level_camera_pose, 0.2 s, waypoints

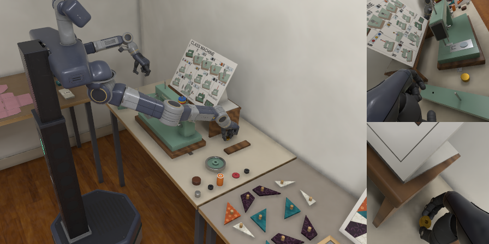R 244 1082 1467, 0 100 0, 67 0 74, 20, tips 15 31 123, 24 65 125, 7 66 124, -10 40 59, -21 40 54. L -248 929 1891, -5 99 -9, -89 0 46, 29, tips 16 -16 107, 16 -78 108, 6 -43 74, -10 -40 66, -21 -39 59. Base. Camera 1879, 0 56 83, 100 -1 0
R561770617500600500567500574020t500500500i500500500m500500500r500500500l500500500 L438732723495599491411500546029t500500500i500500500m500500500r500500500l500500500 B500500500

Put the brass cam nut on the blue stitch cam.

R561767617500600500567500574006t501515495i499491498m500492497r500501498l500501498 Lt499499499l499500500 B500501499
